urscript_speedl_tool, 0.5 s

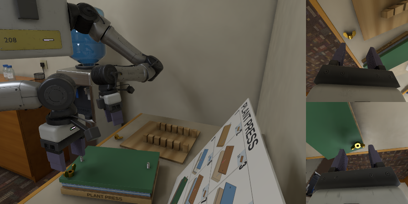R -212 288 417, 0 100 0, -36 0 -93, 57. L -146 300 679, 17 98 -9, 53 -17 -83, 57. Base. Camera 392, 0 32 95, 100 0 0

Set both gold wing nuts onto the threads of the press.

speedl(in_tool([0.000, -0.001, 0.008, 0.00, 0.00, 0.00]), a=5) # right
rq_move(100) # right
speedl(in_tool([0.039, -0.030, 0.052, 0.14, -0.10, -0.33]), a=5) # left
rq_move(100) # left
set_base([0.000, 0.000, 0.000])
